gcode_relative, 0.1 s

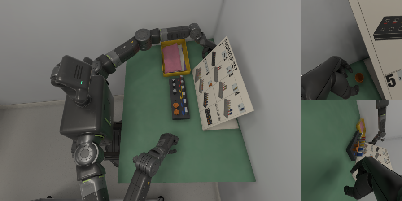R 414 -198 87, 56 -9 -82, 16 99 0, 25, tips 15 19 125, 15 75 126, 6 43 74, -10 40 66, -21 40 59. L 737 341 45, 0 -26 -96, -100 -2 0, 25, tips 15 -19 124, 15 -74 125, 7 -44 74, -10 -40 66, -22 -39 59. Base. Camera 394 -324 846, -9 46 -89, 99 -9 -14

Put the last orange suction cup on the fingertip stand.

T1 G91 G1 X0.0 Y0.0 Z0.0 A0.0 B0.0 C0.0 S25.6
T2 G91 G1 X-0.4 Y-0.8 Z-2.4 A0.0 B0.0 C0.0 S25.5
